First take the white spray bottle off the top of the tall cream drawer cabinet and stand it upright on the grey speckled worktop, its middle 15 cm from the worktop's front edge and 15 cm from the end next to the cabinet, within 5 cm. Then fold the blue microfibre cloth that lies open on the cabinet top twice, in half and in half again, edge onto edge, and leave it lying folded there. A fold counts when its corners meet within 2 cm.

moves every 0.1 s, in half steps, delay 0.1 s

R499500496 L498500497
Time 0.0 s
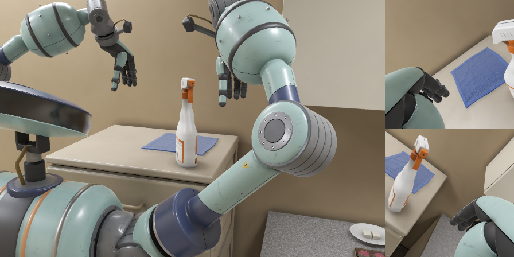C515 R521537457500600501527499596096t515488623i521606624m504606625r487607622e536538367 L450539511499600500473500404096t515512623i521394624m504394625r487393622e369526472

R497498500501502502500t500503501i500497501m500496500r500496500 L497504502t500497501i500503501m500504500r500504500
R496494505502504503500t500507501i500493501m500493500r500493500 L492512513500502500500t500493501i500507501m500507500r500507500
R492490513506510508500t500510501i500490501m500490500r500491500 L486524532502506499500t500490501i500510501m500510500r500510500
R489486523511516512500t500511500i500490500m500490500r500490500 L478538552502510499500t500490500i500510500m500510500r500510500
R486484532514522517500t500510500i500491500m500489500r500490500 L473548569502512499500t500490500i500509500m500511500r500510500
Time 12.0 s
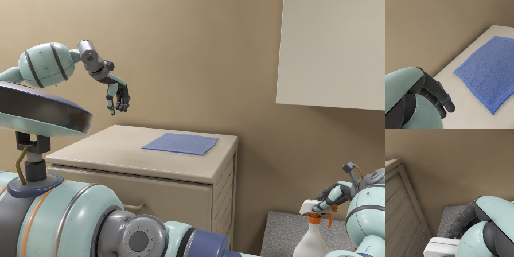C515 R588615479436571529541500591018t515535624i521568625m503568625r488560621e564603374 L438564547502600504454504411040t515480624i521426625m504426625r488425622e352544491

R497502495
R497502495
R495502493499498498500
R494506495
R498494494500500500500 L498500497
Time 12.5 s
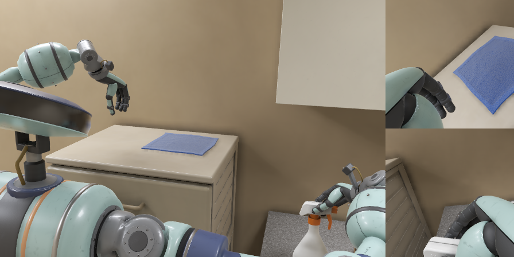C515 R588616478436571529541500591018t516535624i521568625m504567625r488560621e564603374 L438564547502600504454504411040t515480624i521426625m504426625r488425622e352544491

R497494495t505530486
hold
hold
hold
hold
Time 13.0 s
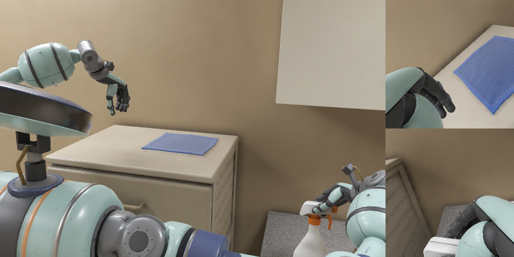C515 R588616479436571529541500591018t516535624i521568625m504567625r488560621e564603374 L438565547502600503454504411040t515480624i521426625m504426625r488425622e352544491

R498494494
hold
hold
hold
hold
R492498496t502518494i500489497m501492498 Lt500497500i500503500m500503500r500503500
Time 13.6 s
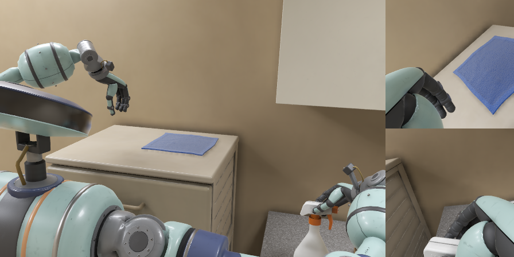C515 R589616478436571529541500591018t516535624i521568625m504567625r488560621e564603374 L438565547502600504454504411040t515480624i521426625m504426625r488425622e352544491

Rt500502500i500499500m500499500 Lt500496500i500505500m500505500r500505500
Rt500499500i500501500m500501500r500501500 Lt500496500i500505500r500505500
R497498495 Lt500499500i500501500m500501500
Rt500500499i500501500m500501500r500502500 Lt500494499i500504499m500501500r500502500
Rr500502500 Lt499501500i500501500r500501500
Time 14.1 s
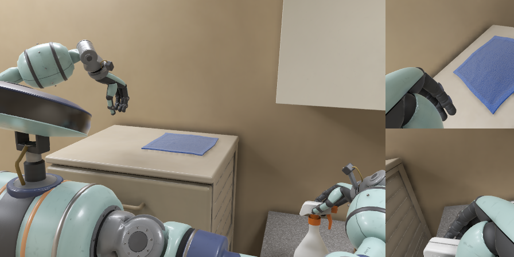C515 R588616478436571529541500591022t515532624i521570625m504569625r488561621e564603374 L438564547502600504454504411031t516477624i521430625m504430625r488430622e352544491

Rt500496500i500504500m500505500r500506500 Lt499500500
Rt500487500i500507500m500508500r500514500 Lt500492498i500504499m500503499
Rt500486501i500508500m500508500r500514500 Lt500500501i500501500m500501500
Rt500489500i500504500m500504500r500509500 Lt500499500i500501500
Rt500496500i500501500m501500500r500502500 Lt500504501i500498501
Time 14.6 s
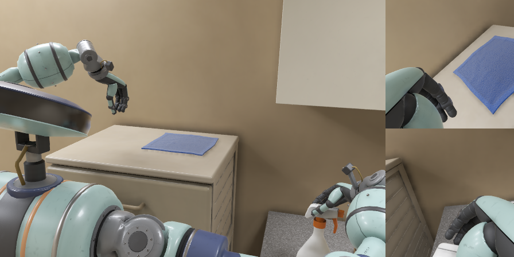C515 R588616478436571529541500591043t515520624i521578626m504577626r488576621e564603374 L437565547502600504454504411025t515473624i521434625m504432625r488431622e352544491

Ri500498500m500498500
Rt500501500i500497500m500498500r500499500
hold
R500488493
R506470491
R512448489
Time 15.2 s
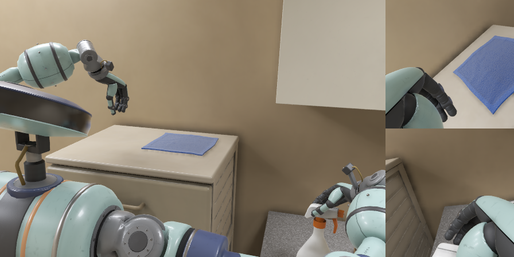C515 R588615478436571529541500591043t515518624i521576626m504576625r488576621e564603374 L438565547502600504454504411028t515475624i521432626m504432625r488431622e352544491

R513428488499498498500
R498414494498496494500
R465416506497494485500
R428430517495492479500
R407440525495490476500
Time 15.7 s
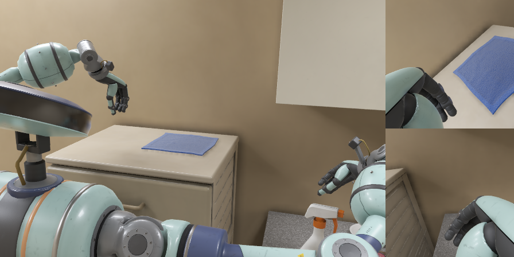C515 R589598478439574527539499592043t515518624i521576626m504576625r488576621e565596378 L438565547502600504454504411028t515475624i521432626m504432625r488431622e352544491

R399448528495490476500
R398450529494490475500
R397452527494490475500 L503500498
R395452529496488474500 L506504501
R397454532497488475500e491422553 L511510505
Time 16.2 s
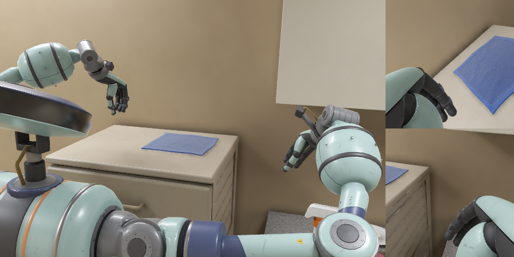C515 R565585485455588518531496595043t515518624i521576626m504576625r488576621e565587381 L438565547502600504454504411028t515475624i521432626m504432625r488431622e352544491

R400458539495490476500e487416564 L517514510
R405468549494490477500e480412571 L522518514500502500500
R412476563496490478500e472408581 L527520517
R419488575498492480500e465412592 L530524521502502499500
R430498585497494482500e459422601 L534528523502502499500
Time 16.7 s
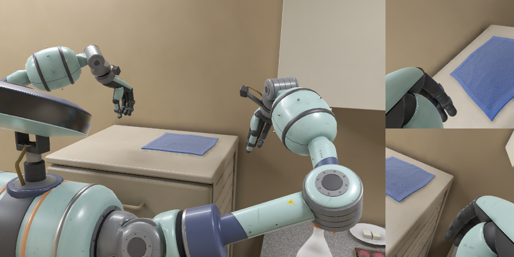C515 R540576498475596511520495598043t515518624i521576626m504576625r488576621e561569393 L443569551502600503453504412028t515475624i521432626m504432625r488431622e357546493

R439508590496494483500e455436609 L534532523
R444512594498494484500 L535534522500502500500
R447514594500494486500 L532534521
R447516594498494484500 L527536517
R448516592498494484500 L521532512
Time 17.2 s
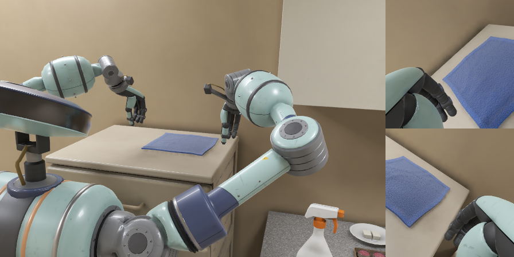C515 R525578522489599506514495599043t515518624i521576626m504576625r488576621e550552415 L452577558502600504451504413028t515475624i521432626m504432625r488431622e365550497

R445516588500494486500 L517530510
R451522572499496488500 L513524508
R461528545e464520580 L511520502
R474526519e485532558 L509514499
R490514500e495526538
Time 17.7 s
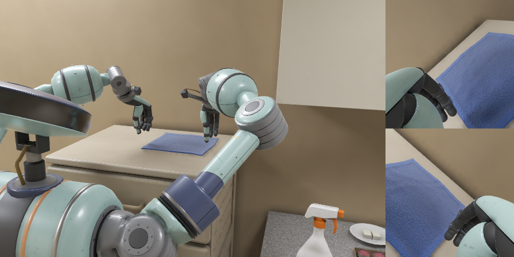C515 R512584543500600504509496600043t515518624i521576626m504576625r488576621e537548436 L456585561502600504451504413028t515475624i521432626m504432625r488431622e369553500

R498502494502500499500
hold
hold
hold
R500500497 L498500497
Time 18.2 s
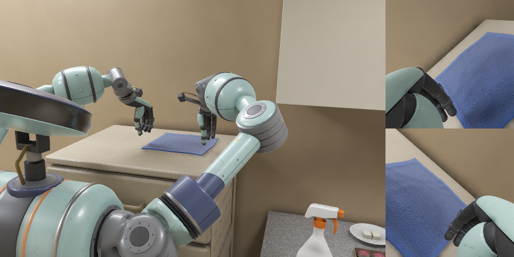C515 R511586544501600504509496599043t515518624i521576626m504576625r488576621e538550438 L457585561502600504451504413028t515475624i521432626m504432625r488431622e369554500

R503502498
R504504495 L497498492
hold
R499498496
hold
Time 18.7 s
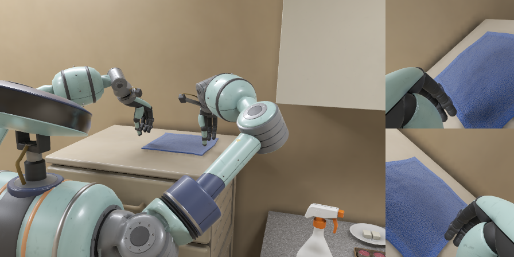C515 R512587544500600504509496599043t515518624i521576626m504576625r488576621e538550438 L457586561502600504451504413028t515475624i521432626m504432625r488431622e369554500

hold
R496504498t500502500i500497500m500497500r500497500 L504504495
R486512500500498500500t500504500i500494500m500495500r500495500 L514514492
R478520504t500504500i500494500m500495500r500495500 L523526488
R476524507500498500500t500504500i500496500m500495500r500496500 L528530487
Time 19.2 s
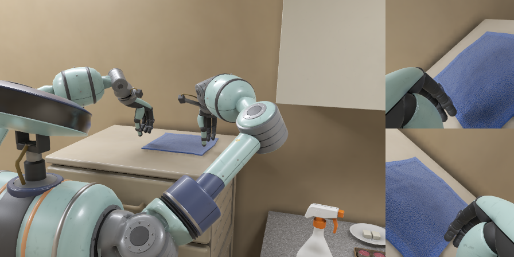C515 R511588545500600504509496600038t515520624i521573626m504573626r488573621e538550438 L458587561502600504452504413028t515475624i521432626m504432625r488431622e370554500

R479524505500498500500t500504500m500497500 L523530488500498500500
R488520501t500504499i500496499m500498499 L514524492
R495516496t500499500i500499500m500499500 L504518495
R499510496t499500500i500501500m500501500 L498512494
R499508496m500501500 L497510495
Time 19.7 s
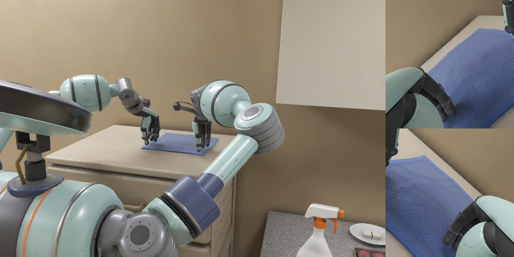C515 R507594547500600504507496600027t515525624i521567625m504568625r488569621e537552441 L463594560502600504452504412028t515475624i521432626m504432625r488431622e373556502

R499508496t500501500i500501500 L498508497
R499508496 L498508497
R499508496 L498506497
R499506496t500499500 L499506496
R499504496t500504500i500497500m500499500r500496500 L499502496
